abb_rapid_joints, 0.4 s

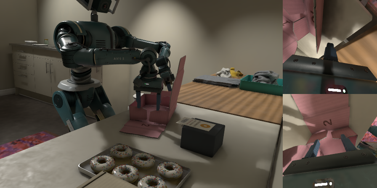R joints 75 42 -71 69 87 -91 -78, 559 -272 877, -3 18 -98, -97 -24 -1, 70. L joints 80 43 -98 111 50 -54 100, 507 98 844, 50 -29 -82, -21 88 -44, 0. Torso joints 346. Base. Camera 982 -1088 1157, -48 84 -24, 86 50 5
T_ROB_R: MoveAbsJ [75.0,41.6,-71.1,69.4,86.5,-91.4,-78.1], vmax, fine, tool0;
T_ROB_R: g_MoveTo 70.1;
T_ROB_L: MoveAbsJ [80.0,43.2,-98.2,111.2,50.5,-53.6,100.3], vmax, fine, tool0;
T_ROB_L: g_MoveTo 0.0;
Set_torso [345.6];
Set_base [0.0,0.0,0.0];

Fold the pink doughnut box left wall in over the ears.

T_ROB_R: MoveAbsJ [74.4,41.2,-71.5,68.5,86.4,-91.0,-78.5], vmax, fine, tool0;
T_ROB_R: g_MoveTo 70.8;
T_ROB_L: MoveAbsJ [80.0,36.9,-97.6,107.5,50.1,-54.4,103.3], vmax, fine, tool0;
Set_base [0.1,0.0,0.0];
